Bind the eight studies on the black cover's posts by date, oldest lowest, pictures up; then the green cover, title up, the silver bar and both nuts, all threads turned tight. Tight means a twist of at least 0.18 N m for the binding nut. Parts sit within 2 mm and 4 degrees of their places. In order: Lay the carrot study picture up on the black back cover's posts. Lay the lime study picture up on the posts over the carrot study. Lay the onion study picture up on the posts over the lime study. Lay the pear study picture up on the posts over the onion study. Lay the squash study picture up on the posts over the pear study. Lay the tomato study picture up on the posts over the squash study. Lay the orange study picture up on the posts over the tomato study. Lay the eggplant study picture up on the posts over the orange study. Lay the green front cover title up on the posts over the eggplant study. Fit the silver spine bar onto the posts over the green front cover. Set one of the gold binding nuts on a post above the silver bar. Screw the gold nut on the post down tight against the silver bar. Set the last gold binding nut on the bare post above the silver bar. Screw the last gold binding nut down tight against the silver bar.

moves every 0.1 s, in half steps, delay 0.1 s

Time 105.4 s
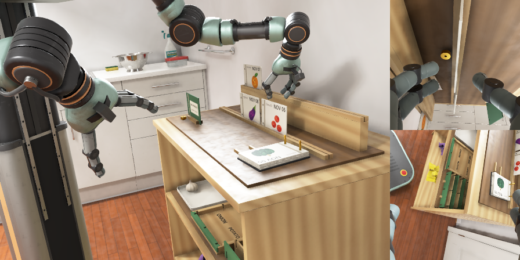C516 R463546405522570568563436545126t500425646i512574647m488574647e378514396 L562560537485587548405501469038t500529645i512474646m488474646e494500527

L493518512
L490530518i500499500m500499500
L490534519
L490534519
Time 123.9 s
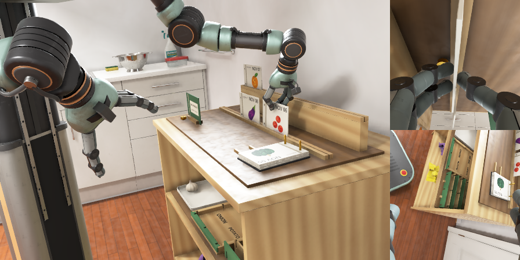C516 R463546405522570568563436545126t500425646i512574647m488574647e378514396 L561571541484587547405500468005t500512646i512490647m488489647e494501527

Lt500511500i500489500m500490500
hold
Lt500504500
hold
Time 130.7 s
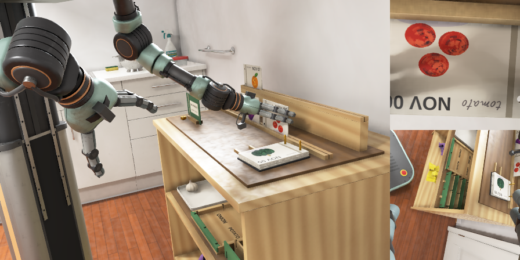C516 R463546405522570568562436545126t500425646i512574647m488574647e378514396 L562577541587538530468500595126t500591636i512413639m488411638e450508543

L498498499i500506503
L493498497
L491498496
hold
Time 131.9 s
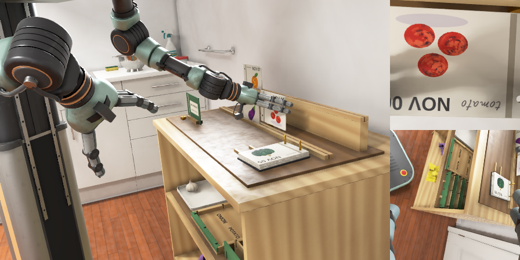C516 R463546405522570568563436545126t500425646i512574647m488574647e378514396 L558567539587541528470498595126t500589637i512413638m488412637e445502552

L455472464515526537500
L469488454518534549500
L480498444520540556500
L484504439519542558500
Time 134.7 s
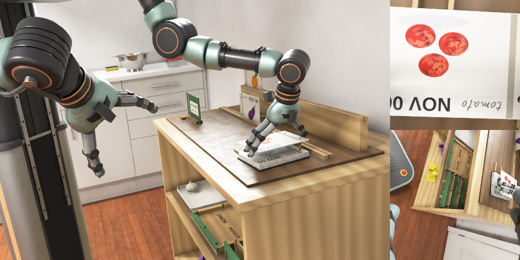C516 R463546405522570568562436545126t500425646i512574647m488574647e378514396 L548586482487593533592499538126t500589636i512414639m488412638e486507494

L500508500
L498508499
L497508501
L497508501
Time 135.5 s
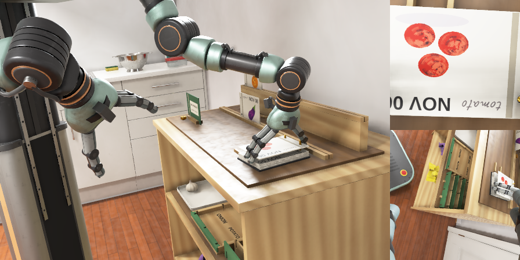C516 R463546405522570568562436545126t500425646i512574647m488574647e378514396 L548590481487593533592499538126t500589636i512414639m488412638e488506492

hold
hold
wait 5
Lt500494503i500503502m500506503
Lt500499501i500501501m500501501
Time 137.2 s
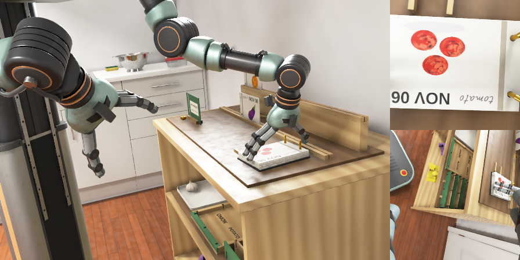C516 R463546405522570568563436545126t500425646i512574647m488574647e378514396 L548586481487593533593499538126t500593633i512409635m488408635e486507494

L501462498
L500478500
hold
hold
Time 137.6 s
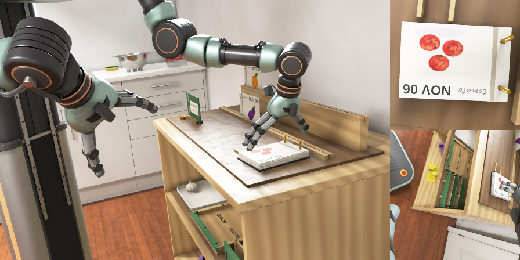C516 R463546405522570568563436545126t500425646i512574647m488574647e378514396 L548581481486593533592500539126t500593634i512409635m488408635e486507494

hold
L498486532509488489500
L496474566519478475500
L493464599526468465500
L494458617530460459500
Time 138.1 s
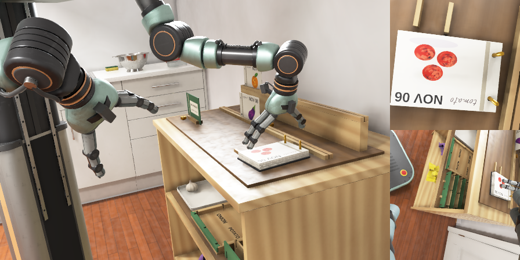C516 R463546405522570568562436545126t500425646i512574647m488574647e378514396 L548576493495591542585482550126t500593634i512409635m488408635e479511501

L493454625534456456500
L495456620534460456500
L496464596526468463500
L496474570520476474500
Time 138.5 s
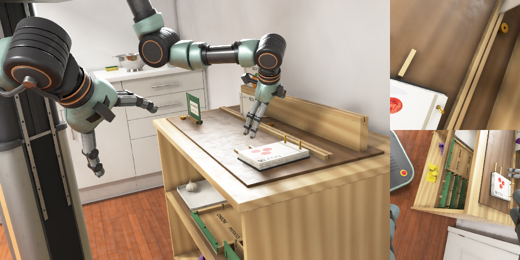C516 R463546405522570568562436545126t500425646i512574647m488574647e378514396 L547568517506579561557447563126t500593634i512409635m488408635e472513515

L495486537512486488500
L497494512
hold
hold
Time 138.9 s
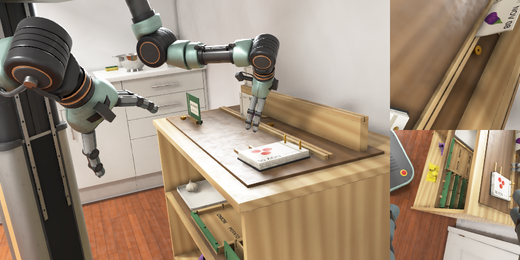C516 R463546405522570568563436545126t500425646i512574647m488574647e378514396 L547566522506576565550441563126t500593634i512409635m488408635e471513517

hold
hold
B500502505
B501509519
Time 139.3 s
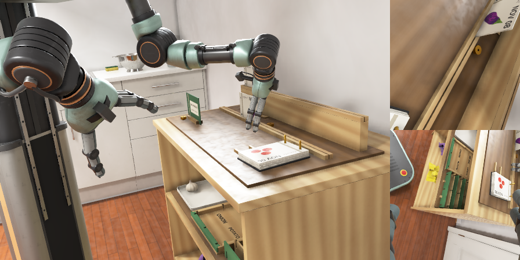C516 R463546405522570568562436545126t500425646i512574647m488574647e378514396 L547566523506576565550441564126t500593634i512409635m488408635e471513517

B502517536
L501502507m500499500 B503521545
L504504510498500499500 B502519542
B501513529
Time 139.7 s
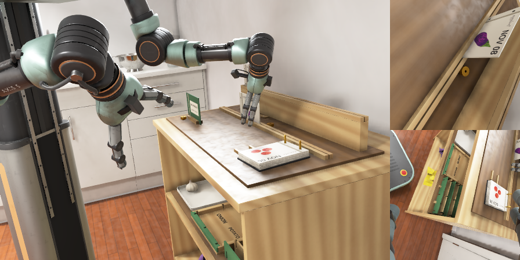C516 R475546421513570570556437553126t500425646i512574647m488574647e390514400 L543567548498576565541441570126t500593634i512409635m488407634e468513530

hold
hold
hold
hold
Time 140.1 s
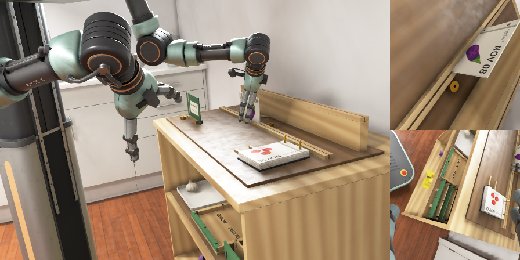C516 R474546419512570571556436553126t500425646i512574647m488574647e391514400 L541565547498576565541441570126t500593634i512409635m488407635e467513533

hold
hold
hold
hold
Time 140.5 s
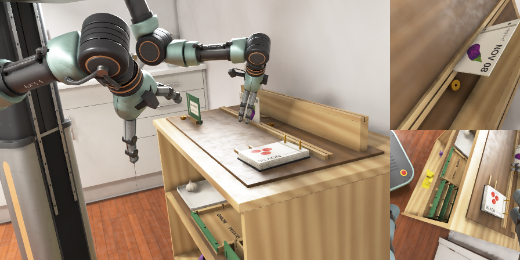C516 R475546421512570571556436553126t500425646i512574647m488574647e392514400 L542566549498576565541441570126t500593634i512409635m488407635e468513533

hold
hold
L491490516493496486500
L486484538485490470500
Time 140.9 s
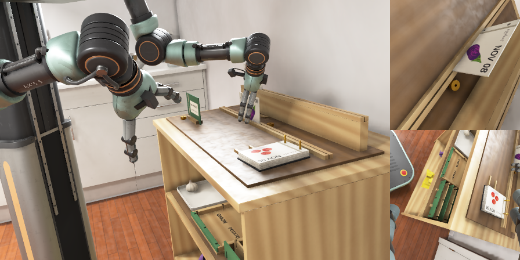C516 R475546420512570571556436553126t500425646i512574647m488574647e391514400 L542565549500577564538441571126t500593634i512409635m488407635e466513535

L480476557478486454500
L477470564476484444500
L480470563475484442500
L486472559474482439500
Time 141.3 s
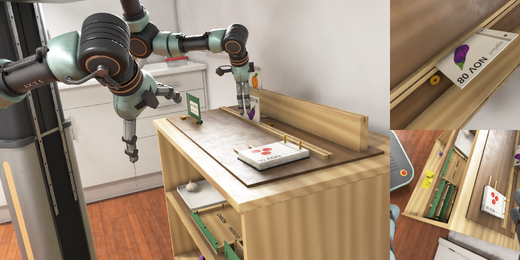C516 R475546421512570571556436553126t500425646i512574647m488574647e391514400 L538560562524582552507445583126t500593634i512409635m488407635e453503564

L493478552473482441500
L501484548471482440500
L511490552474486439500
L519494558476490438500
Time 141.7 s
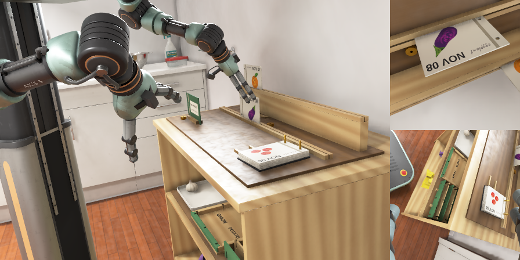C516 R475546421512570571556436553126t500425646i512574647m488574647e392514400 L539557573553574541477466591126t500593634i512409635m488407635e449478588

L524496573480496439500
L528496583482502445500
L527498591487504453500
L522502603490504461500
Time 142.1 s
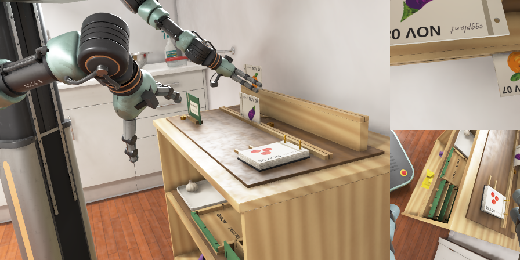C516 R475546421512570571556436553126t500425646i512574647m488574647e392514400 L547556593580550533468491594126t500593634i512409635m488407635e448469592

L516502611494504469500
L514500610497504477500
L514498612499502482500
L513494608498500488500
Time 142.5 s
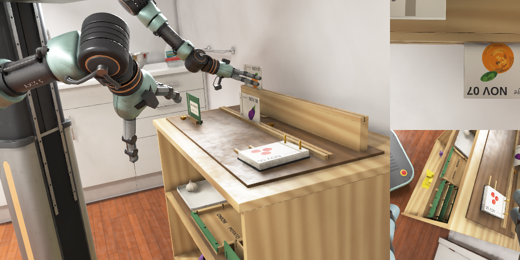C516 R475546421512570571556436553126t500425646i512574647m488574647e392514400 L550557614587539529469497595126t500593634i512409635m488407635e448472591

L512490605498498490500
L510490585499498493500
L506492563500498496500
L502494536
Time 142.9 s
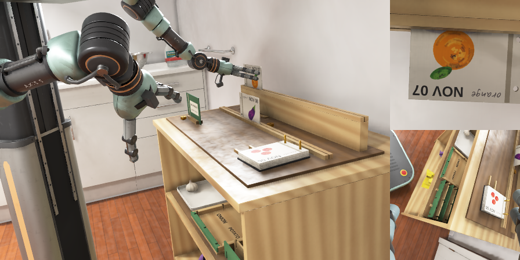C516 R475546421512570571556436553126t500425646i512574647m488574647e392514400 L552555634589535530468500595126t500593634i512409635m488407635e452477588

hold
hold
hold
hold
hold
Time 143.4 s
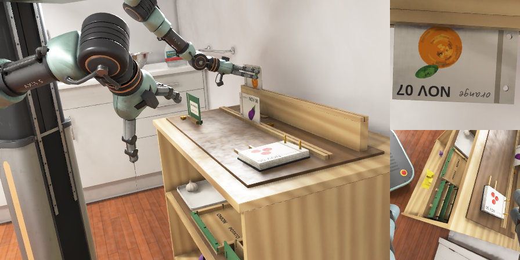C516 R475546421512570571556436553126t500425646i512574647m488574647e392514400 L552555634589534530468500595126t500593634i512409635m488407635e453478588

L501496498
L502494496
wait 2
L496498498
L498498499
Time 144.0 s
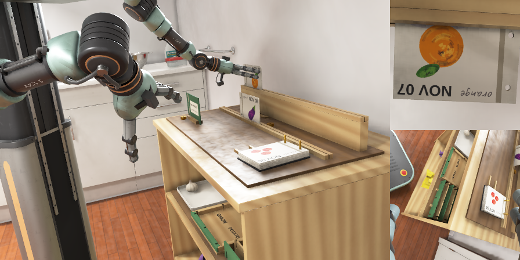C516 R475546421512570571556436553126t500425646i512574647m488574647e392514400 L552555634589534530468500595126t500593634i512409635m488407635e453477588

L514504504
L533510510
L537508511
L533502510
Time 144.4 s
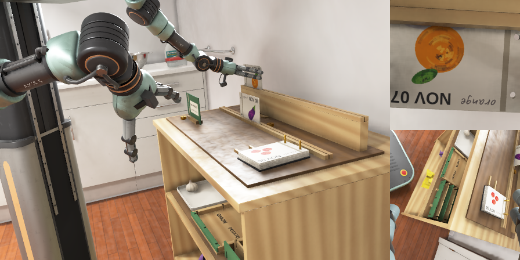C516 R475546421512570571556436553126t500425646i512574647m488574647e392514400 L558557636589534530468500595126t500593634i512409635m488407635e458483584

L519498506
hold
L498496499
Lt500495504i500503502m500502501
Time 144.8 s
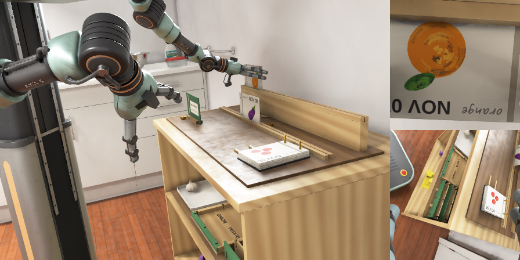C516 R475546421512570571556436553126t500425646i512574647m488574647e392514400 L561557637589534530468500595126t500593634i512409635m488407635e461484582

Lt500487509i500511508m500511507
hold
Lt500497502i500504503m500502501
Lt500495503i500501500m500503502
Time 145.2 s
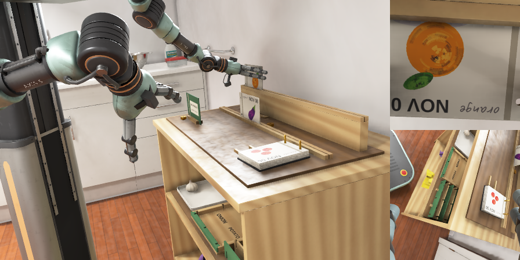C516 R475546421512570571556436553126t500425646i512574647m488574647e392514400 L560557637589534530468500595126t500590637i512411638m488409636e461484582

Lt500490505i500503501m500506503
Lt500487507i500506503m500509505
L495498496t500488506i500507503m500510505
L490498493500500500500t500487507i500508504m500511506
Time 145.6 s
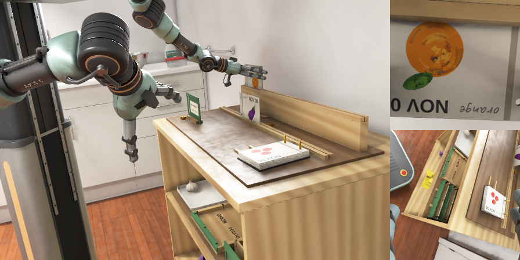C516 R475546421512570571556436553126t500425646i512574647m488574647e392514400 L560557637589534530468500595126t500588638i512412637m488410636e461484582

Lt500488506
hold
hold
L496478498
